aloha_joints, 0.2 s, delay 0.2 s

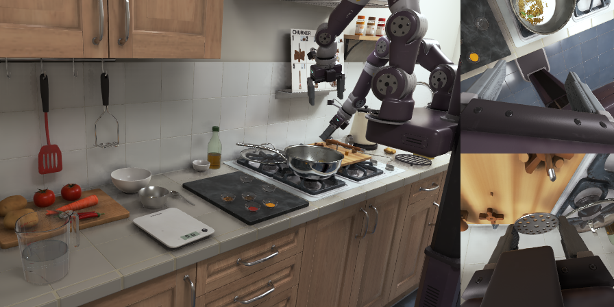R joints 14 57 20 81 104 18 45, 592 -249 146, 50 19 -85, -36 93 0, 66. L joints 10 -3 9 136 31 41 118, 318 159 393, 9 -32 -94, -49 -84 23, 94. Torso joints 975. Base. Camera -563 1348 603, 72 -63 -29, -64 -77 6
[0.173, -0.051, 0.149, 2.367, 0.532, 0.708, 2.052, 1.00, 0.240, 0.988, 0.341, 1.413, 1.808, 0.321, 0.787, 0.70, 0.975, 0.000, 0.000, 0.000]

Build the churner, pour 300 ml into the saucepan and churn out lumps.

[0.172, -0.049, 0.149, 2.365, 0.532, 0.708, 2.053, 1.00, 0.289, 0.822, 0.521, 1.569, 2.090, 0.402, 0.398, 0.64, 0.975, 0.000, 0.000, 0.000]
